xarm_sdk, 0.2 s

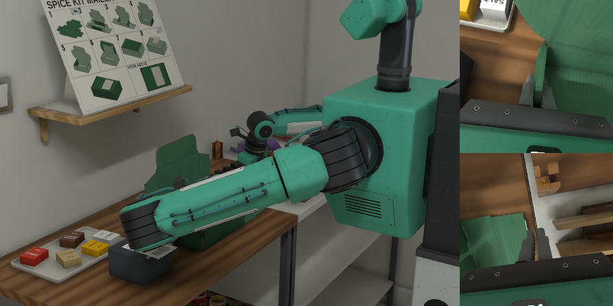R 596 -273 876, 25 -1 -97, 0 -100 1, 6. L 592 94 846, 66 0 -75, 0 -100 1, 9. Base. Camera -468 1474 1652, 51 -80 -31, -84 -54 1
right.set_servo_cartesian([596.0, -272.8, 875.5, 179.5, -14.3, -0.1])
right.set_gripper_position(48)
left.set_servo_cartesian([591.9, 94.5, 845.7, 179.5, -41.5, 0.6])
left.set_gripper_position(71)
base.move(0.0, 0.0, 0.0)

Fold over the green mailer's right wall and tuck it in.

right.set_servo_cartesian([596.8, -273.0, 866.7, 179.4, -10.0, -0.1])
right.set_gripper_position(63)
left.set_servo_cartesian([594.6, 96.0, 841.5, 179.4, -43.4, 0.6])
left.set_gripper_position(55)
base.move(0.0, -0.1, 0.0)
